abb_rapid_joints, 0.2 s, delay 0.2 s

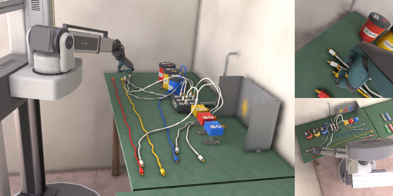R joints -77 76 151 -20 -49 67, 233 698 844, -23 19 -95, 89 43 -13, 8, tips 17 29 104, 18 67 105, 6 36 87, -9 32 78, -18 32 70. Torso joints 696. Base. Camera 611 -1306 1518, -10 92 -38, 99 13 5
MoveAbsJ [-77.0,76.4,150.6,-19.6,-48.6,67.2], vmax, fine, tool0;
g_MoveTo 7.7;
Set_thumb [17.2,28.6,104.0];
Set_index [17.6,66.8,105.4];
Set_middle [6.2,35.9,86.6];
Set_ring [-8.6,31.5,78.3];
Set_little [-18.1,32.0,70.1];
Set_torso [696.0];
Set_base [0.0,0.0,0.0];

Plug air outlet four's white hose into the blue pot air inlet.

MoveAbsJ [-76.8,75.3,171.4,-18.5,-47.6,64.6], vmax, fine, tool0;
g_MoveTo 1.1;
Set_thumb [18.2,33.6,102.0];
Set_index [18.6,60.8,102.4];
Set_middle [6.2,35.7,86.1];
Set_ring [-8.6,30.5,76.3];
Set_little [-17.9,32.5,69.8];
Set_base [-0.1,-0.1,0.0];
